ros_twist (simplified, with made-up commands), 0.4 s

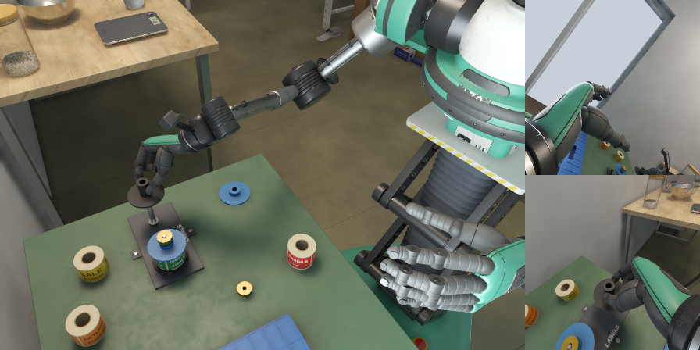R 630 -347 131, 59 13 -80, 18 -98 -2, 8, tips 16 31 124, 16 63 125, 7 45 62, -10 43 56, -22 42 51. L 497 140 377, 41 -91 -2, -86 -38 -34, 96, tips 15 12 123, 21 -106 124, 4 -106 125, -13 -107 122, -28 -104 102. Camera 796 263 749, -43 -56 -71, -79 61 0

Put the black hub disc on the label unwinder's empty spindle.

right_twist: {linear: {x: 0.001, y: -0.002, z: -0.017}, angular: {x: 0.00, y: 0.00, z: 0.00}}
right_gripper: {position: 0.000}
right_thumb: {thumb_x: 0.000, thumb_y: 0.000, thumb_z: 0.000}
right_index: {index_x: 0.000, index_y: 0.000, index_z: 0.000}
right_middle: {middle_x: 0.000, middle_y: 0.000, middle_z: 0.000}
right_ring: {ring_x: 0.000, ring_y: 0.000, ring_z: 0.000}
right_little: {little_x: 0.000, little_y: 0.000, little_z: 0.000}
left_twist: {linear: {x: 0.000, y: 0.000, z: 0.000}, angular: {x: 0.00, y: 0.00, z: 0.00}}
left_gripper: {position: 0.096}
left_thumb: {thumb_x: 0.000, thumb_y: 0.000, thumb_z: 0.000}
left_index: {index_x: 0.000, index_y: 0.000, index_z: 0.000}
left_middle: {middle_x: 0.000, middle_y: 0.000, middle_z: 0.000}
left_ring: {ring_x: 0.000, ring_y: 0.000, ring_z: 0.000}
left_little: {little_x: 0.000, little_y: 0.000, little_z: 0.000}
